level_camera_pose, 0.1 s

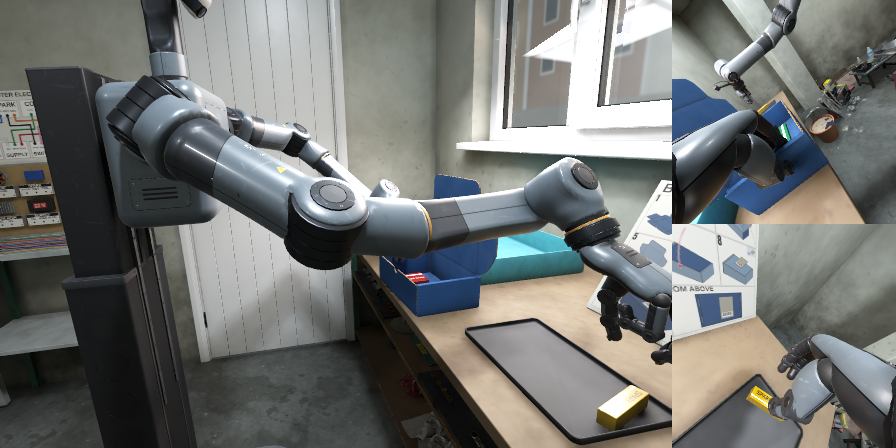R 385 285 433, 1 100 0, 47 0 -88, 38, tips 17 20 123, 26 74 125, 6 74 124, -13 40 67. L 147 333 953, 3 95 -30, -16 31 94, 4, tips 17 -37 123, 25 -59 124, 6 -57 124, -14 -43 57. Base. Camera 1192, -1 23 97, 100 6 0
R596571358501600500547500412038t500500500i500500500m500500500r500500500 L537583488503595470484531594004t500500500i500500500m500500500r500500500 B500500500

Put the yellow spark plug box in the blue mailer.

R596580357501600500550500413033t500502500i500499500m500499500r500500499 L537583488504595469484531594000t503474488i499513495m500517490
